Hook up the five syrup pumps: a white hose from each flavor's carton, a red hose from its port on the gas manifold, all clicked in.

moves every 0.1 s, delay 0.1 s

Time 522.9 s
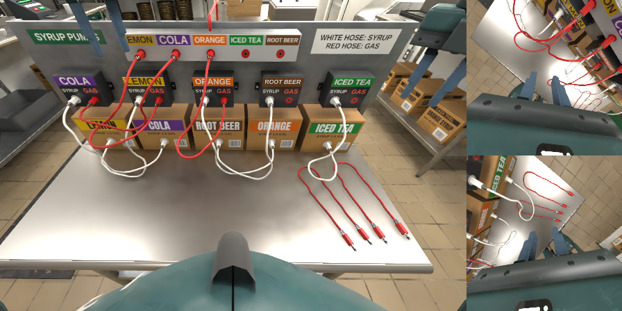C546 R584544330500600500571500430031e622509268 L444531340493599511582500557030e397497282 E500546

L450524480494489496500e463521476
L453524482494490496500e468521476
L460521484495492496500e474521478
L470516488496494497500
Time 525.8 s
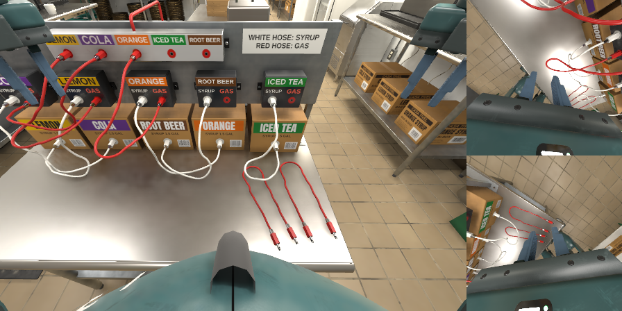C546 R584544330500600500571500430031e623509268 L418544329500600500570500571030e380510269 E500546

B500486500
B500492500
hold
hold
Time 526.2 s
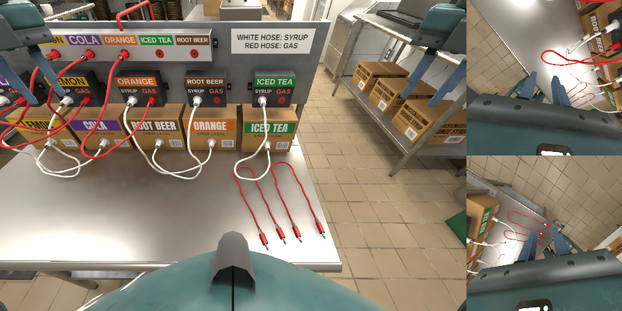C546 R584545330500600500571500430031e622509268 L418544329500600500570500571030e379510269 E500546

hold
hold
hold
L504501499501496501500
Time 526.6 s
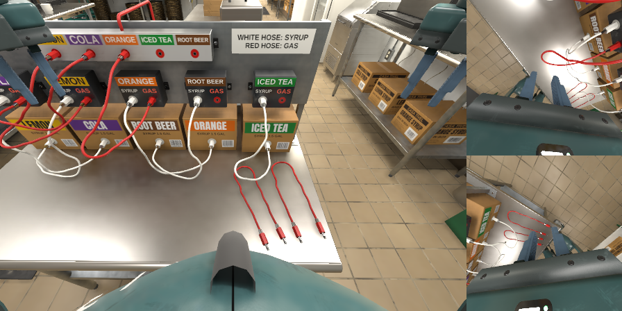C546 R584544330500600500571500430031e622509268 L418544329500600500570500571030e379510269 E500546

L510502497502490502500
L519503495502481503500
L527505493503474505500
L534508491504468506500
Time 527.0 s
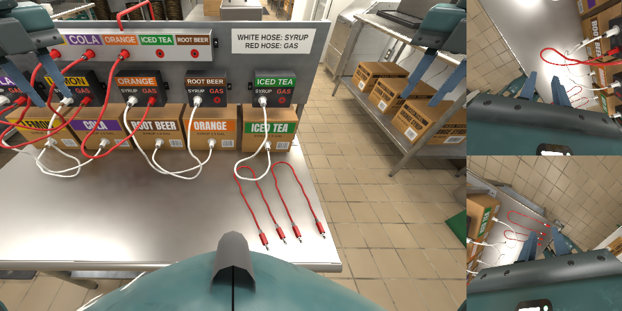C546 R584544330500600500571500430031e622509268 L424545328496600502554501584030e381507270 E500546

L538509490503464507500e521478514
L538511490502464508500e527475518
L537513490501465508500e530478520
L531512491501472505500
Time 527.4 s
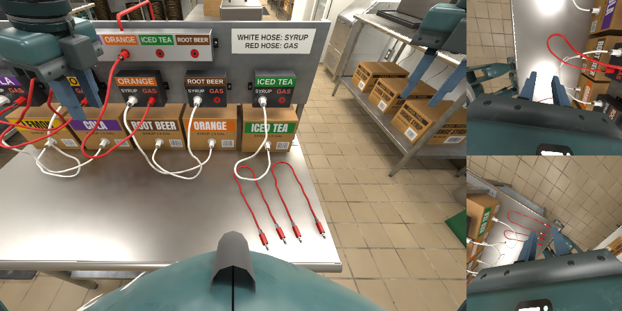C546 R584544330500600500571500430031e622509268 L440550323482598500505501600030e392498278 E500546

L523510493500480504500
L515507495500487502500
L510505497500491501500
L514507496499488502500
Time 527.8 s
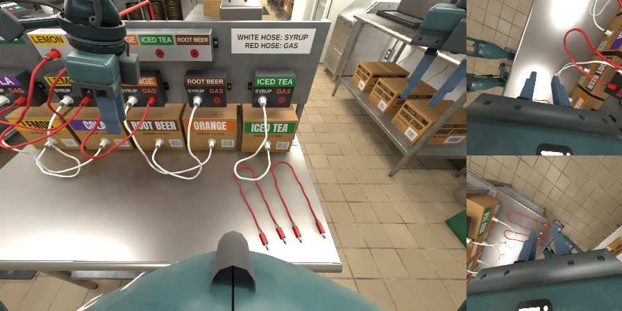C546 R584544330500600500571500430031e622509268 L449554320477597495477500597030e399495282 E500546

L522512494498482503500
L532519492497476505500
L539523490497471506500e542494522
L539524489497471505500e540497520
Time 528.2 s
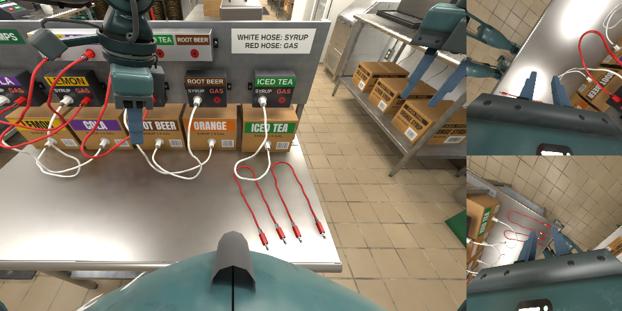C546 R584544330500600500571500430031e622509268 L461560317474595484449501586030e413492291 E500546

L534522490497475504500e532502517
L524517493497483502500
L515511496498489501500
L512508496499491501500
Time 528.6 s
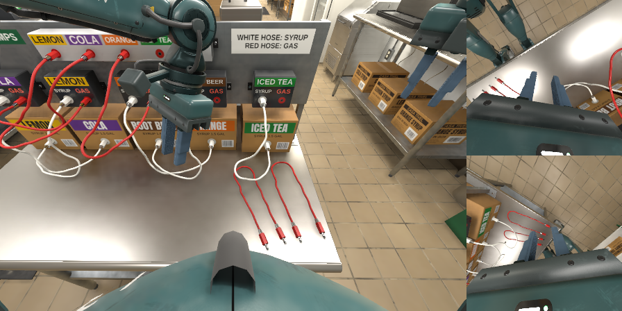C546 R584545330500600500571500430031e622509268 L473569314476593472425500566030e424494297 E500546

L513509496499491501500
L521516494498486501500
L530523492496480502500
L539531490495475502500
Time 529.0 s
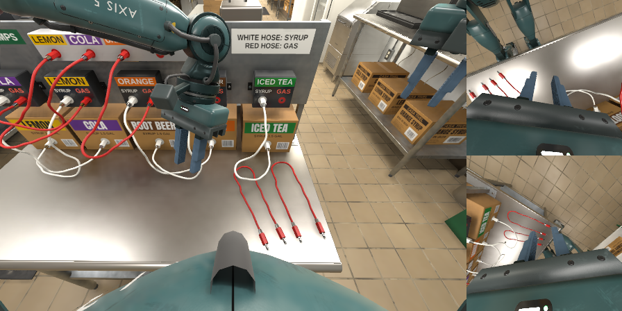C546 R584544330500600500571500430031e622509268 L481574311480591465413500550030e431497301 E500546

L546537488494471502500
L547539487493470501500e530524515
L548540486493470500500
L548541487494471500500
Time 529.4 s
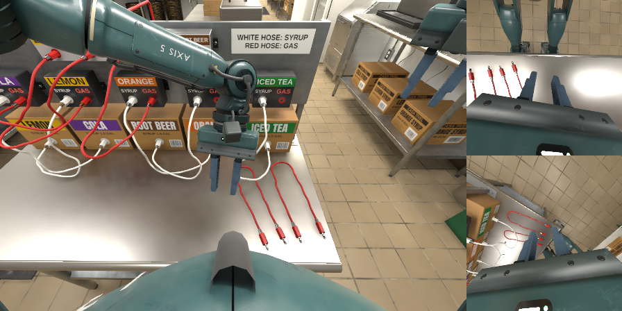C546 R584545330500600500571500430031e622509268 L501590306495587450400500509030e444508308 E500546

L545541488494473499500
L534539491496479498500
L524537494498485498500
L513528497499492499500
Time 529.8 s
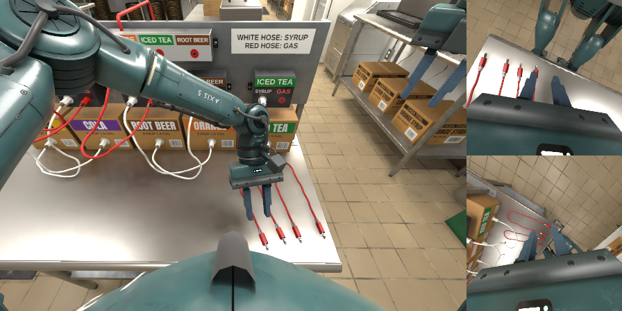C546 R584545330500600500571500430031e622509268 L518608301514582445403500474030e452521311 E500546

L504518500
L500509500
hold
hold
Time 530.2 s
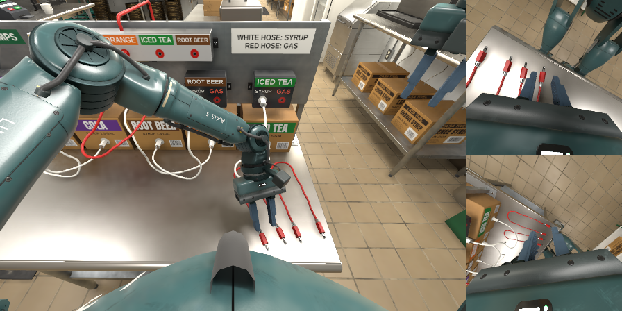C546 R584544330500600500571500430031e622509268 L520615301517582445405500469030e453525312 E500546

hold
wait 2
L500504500
L500510500500499500500
L500518500
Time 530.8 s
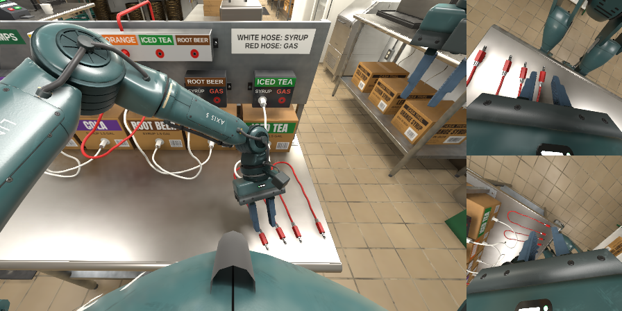C546 R584545330500600500571500430031e622509268 L520617301518582446405500469030e453526312 E500546

L499523499501499500500
L500524498e500519502
L500520499e498520502
L500515500
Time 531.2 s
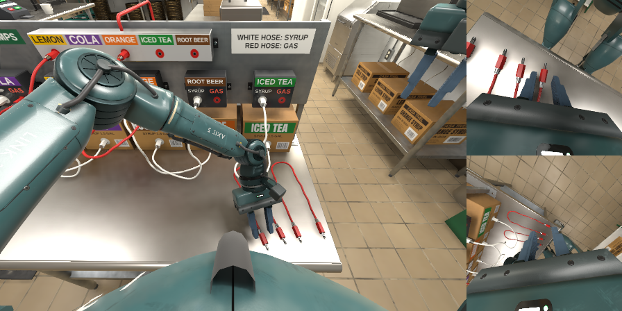C546 R584544330500600500571500430031e622509268 L520625300518582446405500468030e453532313 E500546

L500510500
L501505500
L501502500
hold
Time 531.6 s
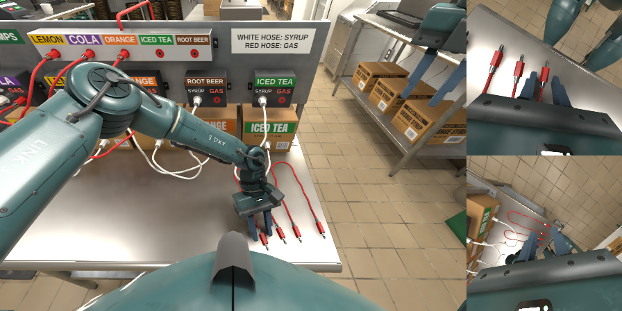C546 R584544330500600500571500430031e622509268 L520629300518582446405500468030e454536313 E500546

hold
R497504499501503499500 L500500499500500500470
R494510497502507498500
R489518494503513496500
R483526491504519495500
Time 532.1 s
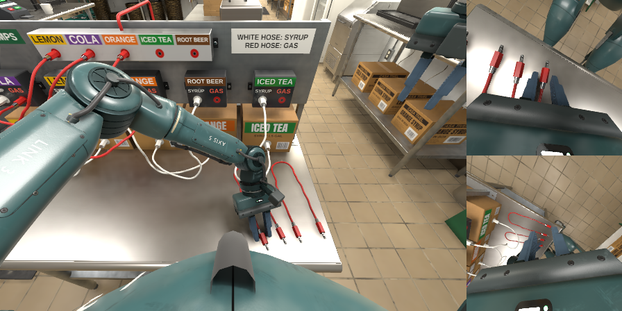C546 R583546329502600502567500426031e623509268 L520629300518582446405500468021e454536313 E500546

R478534488505524492500
R476538486505527491500 L500499501
R477534486504525492500e488491514 L499493501
R482526489503520493500 L499487500
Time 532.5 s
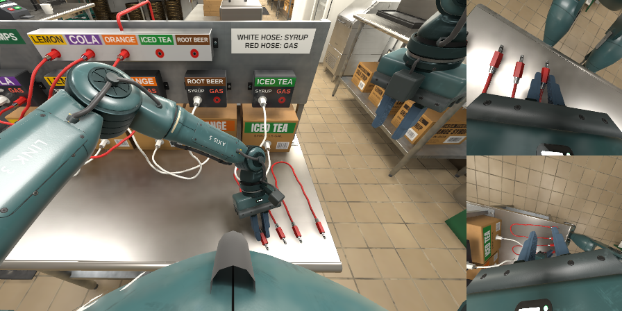C546 R572562323516599505535500406031e620508272 L520629300518582446405500468014e453535313 E500546

R487517492502514495500 L494482496500501500500
R492510495501508498500 L486482491500503500500
R492510495501508498500 L474488484500506500500
R489514492501511496500 L464496478500509500500
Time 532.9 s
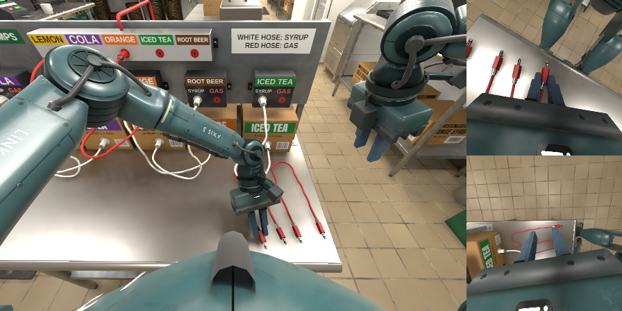C546 R567569320523597504516500401031e616506277 L516621297517583446404501471014e448528313 E500546

R483521488500516494500 L458500475499510500500
R479527485500520493500 L457500475499510500500
R480526485500519493500 L456500475500510501500e473492497
R483520487500516494500 L458500475500510501500e467502497
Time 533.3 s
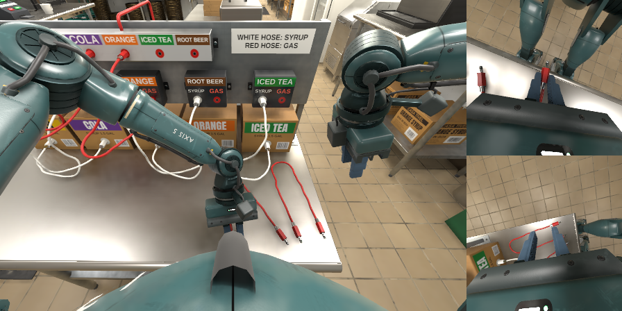C546 R559579314532595497491500400031e605504287 L498621286509582444401501485014e436524312 E500546

R488513491500511496500 L460500476499510501500e464509496
R492509494499507498500 L464500478499509500500e464510494
R491510493499508498500e486500510 L474500484500506500500e472510495
R487514490499512496500e479500516 L484500491500504501500e481509496
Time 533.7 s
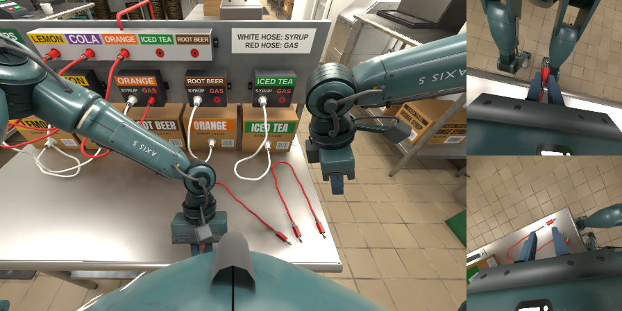C546 R554585311537592490475500403031e598504293 L481620276501582443400501499014e421527310 E500546

R480523484498518494500e469506523 L492501496e490507498
R473530478496523492500
R468533474495526492500 L500500500
R467535472495526492500
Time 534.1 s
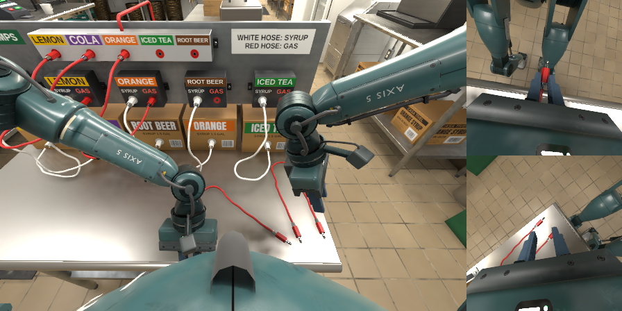C546 R544596302541587475448500415031e582510304 L478621275499582443400500502014e419530309 E500546

R474536477496521494500
R482534485497515496500
R491525493498508499500
R497517498
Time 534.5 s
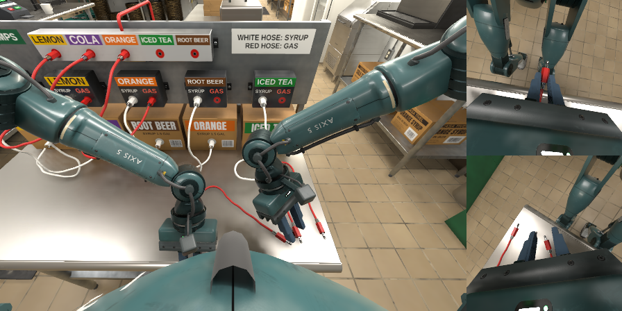C546 R535610294539582459427500431031e573520310 L478621275499582443400500502014e419530309 E500546

R500509500
hold
hold
hold
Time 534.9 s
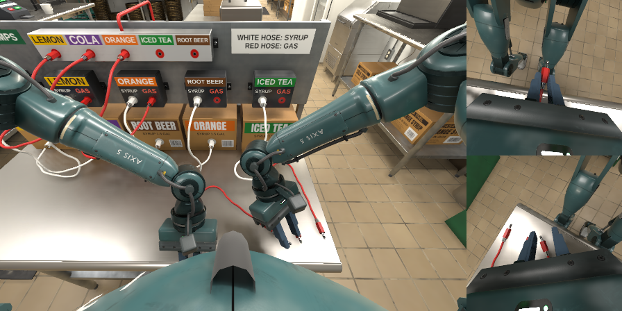C546 R534614294538582457426500433031e572524311 L478621275499582443400500501014e419530309 E500546

R499503503500498500500
R497509507500495500500
R495516512501492500500
R494522516501489501500
R495524515501490501500
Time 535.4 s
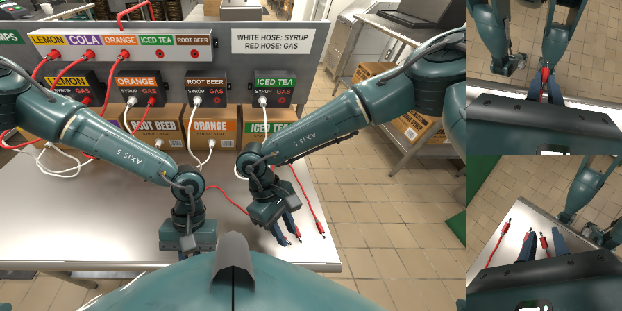C546 R532619297542582461432500427031e567528313 L478621275499582443400500501014e419530309 E500546

R497523510501493500500e493523503
R499518504e498522502
R501513501500499500500e500512500
R500507500
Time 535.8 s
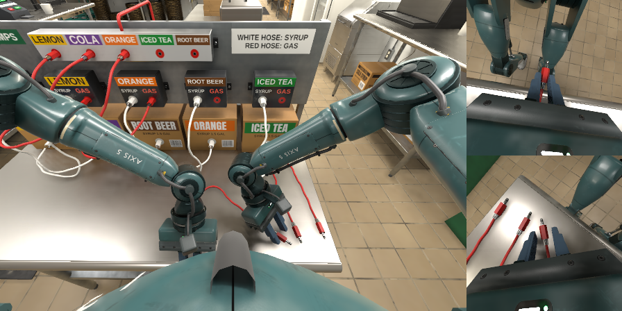C546 R531629301545583466439500421031e565537314 L478622275499582443400500501014e419530309 E500546

R500502500
hold
L500500500
R500502500501500501470
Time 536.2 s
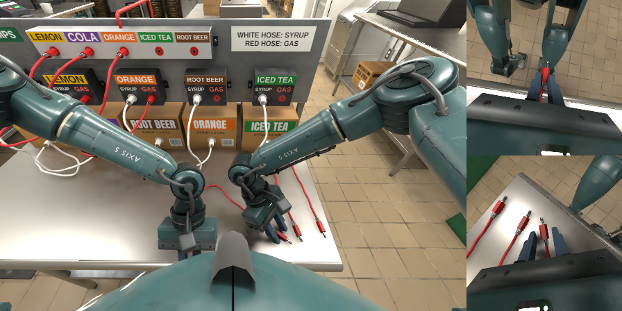C546 R532627301545582466439500421031e565535314 L478620275499582443400500501014e419529309 E500546

hold
hold
hold
hold
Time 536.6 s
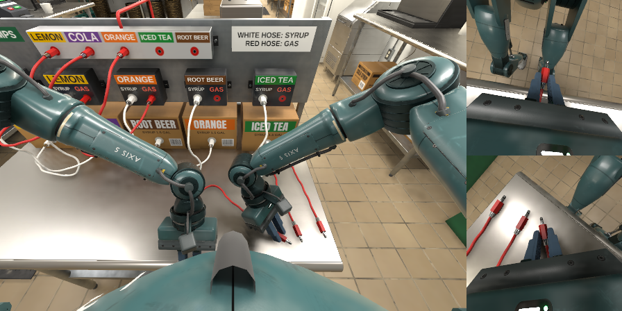C546 R531627301544583466439500421014e565534314 L478620275499582443400500501014e419529309 E500546

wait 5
R502501500 L499500501
R503497500500500499500 L495497504500501500500
R505490499500499499500 L489494510500502500500
R508477497500498500500 L479488518500505500500
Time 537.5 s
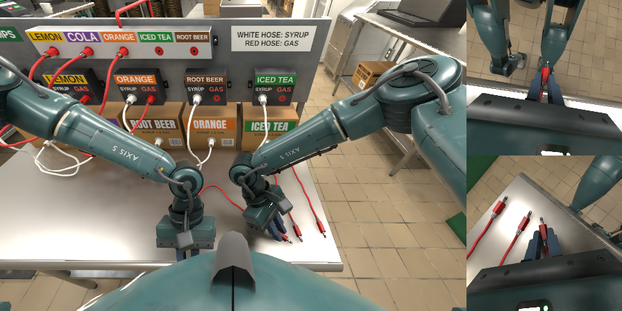C546 R532626301545583466440500420014e566533313 L476618277498582443400500503014e416528308 E500546

R511466497500497500500 L470482524500509500500e471497487
R513457497500494500500 L465473527500515500500
R513451497499491499500 L463466525500522500500
R511448497499488499500 L468457519500529501500
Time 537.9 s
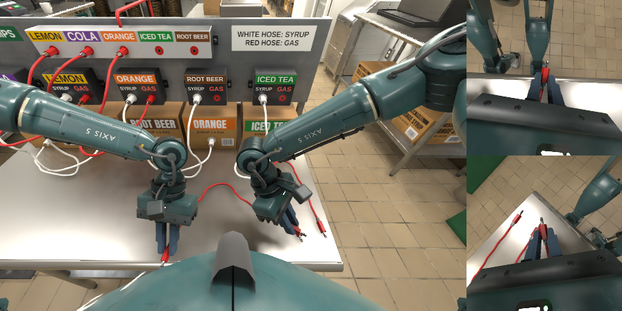C546 R538608300548583471447500415014e573520310 L461607288487582445403501525014e406523302 E500546

R510448498499486499500 L472451513500535501500
R509448499499485499500e509465484 L475448510500537501500
R508448500499484499500e508466483 L476448510500538502500e502465486
R506450501500483499500e508470483 L477449510500538502500e500465483
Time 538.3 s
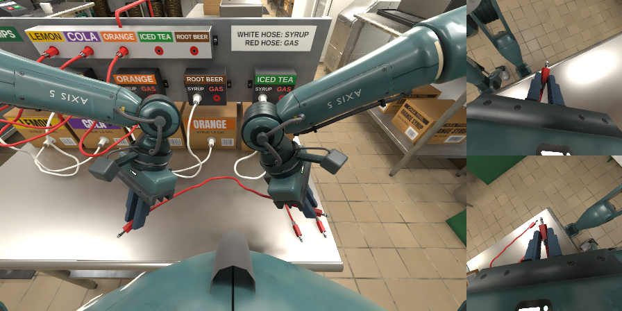C546 R541584299554582482468500405014e578504303 L450585293460583461430500571014e405509297 E500546

R503453503501482499500e506474484 L478450512499538501500e495471480
R498459508501481498500e499475484 L479453515499538501500e494469475
R493465514502479498500e491472482 L480457518500538501500e494466469
R487470519503476499500e487472483 L482459521500538501500e491469465
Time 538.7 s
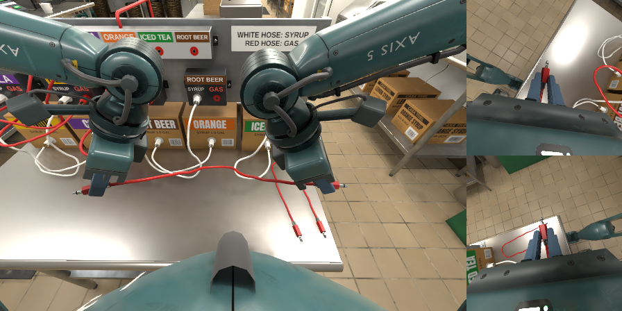C546 R541568302558582498493502400014e580496297 L441566299445582485474500597014e403499289 E500546

R481476523505474500500e485475484 L484462524500538500500e484483468
R474484529506471501500e486485491 L486466529499538500500e477499474
R468489535506469502500e489495498 L487469533499538500500e474509478
R463496540506467503500e492503505 L488472536500538500500e473513480
